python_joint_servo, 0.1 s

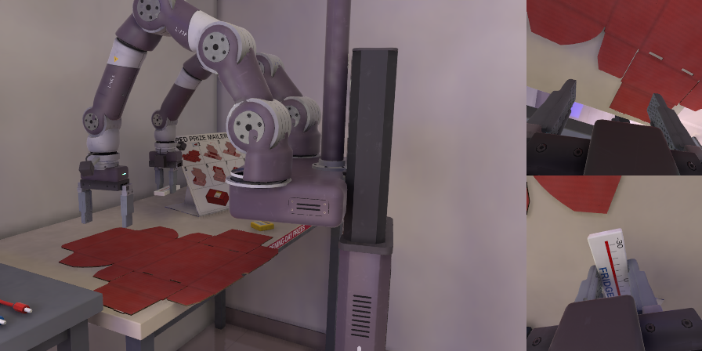R joints 12 41 20 81 0 38 -102, 505 -284 112, -1 0 -100, 100 0 -1, 35. L joints -5 26 24 102 -1 28 -84, 428 158 137, -1 1 -100, -100 -1 1, 94. Torso joints 723. Base. Camera -181 1047 435, 26 -95 -18, -96 -27 2
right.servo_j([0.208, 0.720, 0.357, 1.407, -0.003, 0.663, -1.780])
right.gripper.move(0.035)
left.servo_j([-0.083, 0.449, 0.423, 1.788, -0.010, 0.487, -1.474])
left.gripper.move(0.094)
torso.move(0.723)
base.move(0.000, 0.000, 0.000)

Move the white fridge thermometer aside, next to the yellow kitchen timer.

right.servo_j([0.206, 0.726, 0.354, 1.400, -0.006, 0.667, -1.776])
right.gripper.move(0.025)
left.servo_j([-0.081, 0.456, 0.421, 1.781, -0.008, 0.490, -1.477])
base.move(-0.049, 0.025, -0.092)
